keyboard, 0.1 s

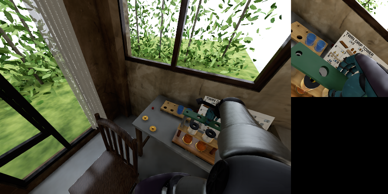R 363 460 365, -2 100 1, 54 0 84, 46, tips 16 16 124, 22 77 125, 5 77 125, -12 77 121, -27 73 109. Base. Camera 1529, 0 62 79, 100 0 0

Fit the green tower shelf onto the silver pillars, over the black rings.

> f2 k1 l1 x15
